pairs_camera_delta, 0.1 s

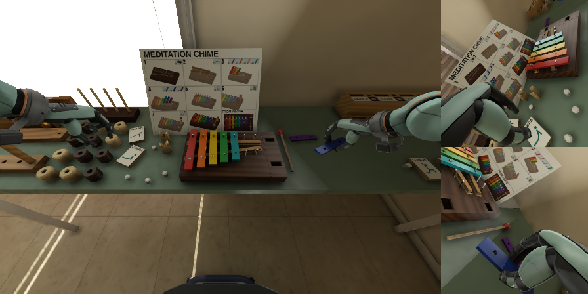R 345 -8 470, 0 64 77, -41 -70 58, 20, tips 13 24 104, 17 56 105, 4 57 105. L -301 -22 387, 0 64 77, -58 62 -52, 17, tips 12 -19 105, 12 -60 106, 5 -37 62. Base. Head 0 34. Camera 1232, 0 -64 -77

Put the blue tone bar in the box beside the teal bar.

R: position x=-19 y=-8 z=-5 rotation rx=-0.1 ry=-5.8 rz=-6.9 grip=-15 thumb thumb_x=+0 thumb_y=+9 thumb_z=-2 index index_x=+1 index_y=-6 index_z=-2 middle middle_x=+0 middle_y=-3 middle_z=-1 | L: position x=+0 y=+0 z=+0 grip=+1 thumb thumb_x=+0 thumb_y=+0 thumb_z=+0 index index_x=+0 index_y=+0 index_z=+0 middle middle_x=+0 middle_y=+0 middle_z=+0 | base forward=+0 left=+0 turn_left=+0.0 | head pan=+0.1 tilt=+0.0
